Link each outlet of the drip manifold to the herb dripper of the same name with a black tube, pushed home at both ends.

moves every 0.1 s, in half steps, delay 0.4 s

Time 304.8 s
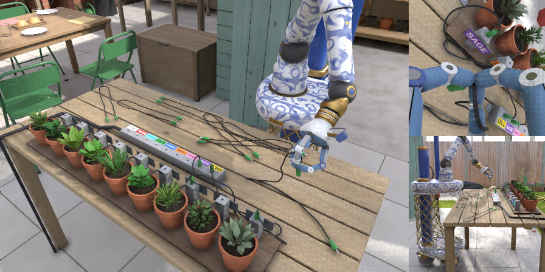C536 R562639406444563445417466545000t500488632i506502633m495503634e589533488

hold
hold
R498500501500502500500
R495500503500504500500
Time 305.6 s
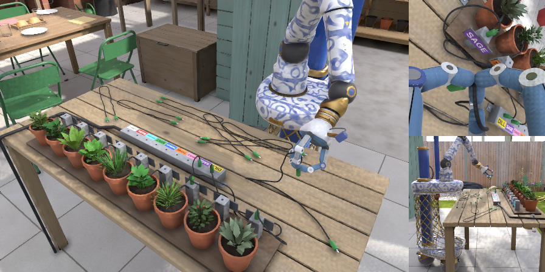C536 R561639406444562446418466546000t500488632i506502633m495503634e589533488

R471506521502532496500e512508489
R469508525502536496500e508510487
R462508530504542495500e504514482
R457508533504550495500e503516480
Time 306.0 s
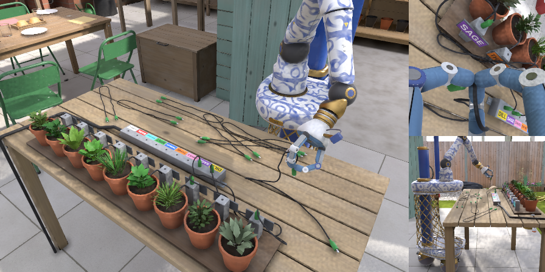C536 R558640408439563452422466553000t500488632i506502633m495503634e589534487

R455510540503558493500e498522477
R452512547501568492500e493524473
R448510557500580490500e482528468
R447510567499594488500e468534466
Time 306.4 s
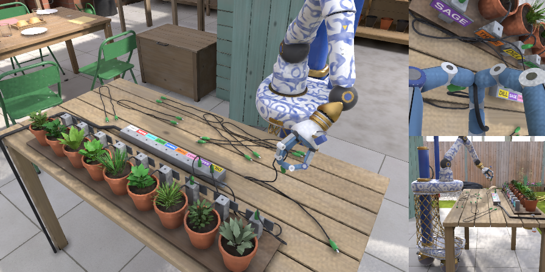C536 R549642415430566474442468575000t500488632i506502633m495503634e591537483

R447512577496614488500e446540465
R450514588491638487500e413542471
R458512592486656488500e389536489
R470510588483668490500
